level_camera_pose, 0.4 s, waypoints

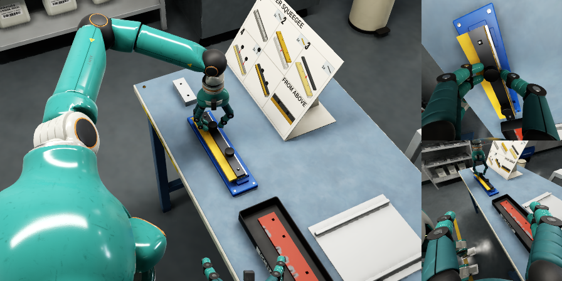R 70 877 401, 5 45 89, 100 -2 -4, 126, tips 0 -75 146, 12 74 147, -12 74 147. L 12 1050 925, 1 100 -2, 100 -1 5, 28, tips 0 23 146, 12 -22 146, -12 -22 146. Base. Camera 1120, 0 77 63, 100 -1 0
R517719350505545589600498496126t500500500i500500500m500500500 L503763481501600498600499505028t500500500i500500500m500500500 B500500500

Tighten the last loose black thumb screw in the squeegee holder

L503763481501600498559501581028i500499501m500501500
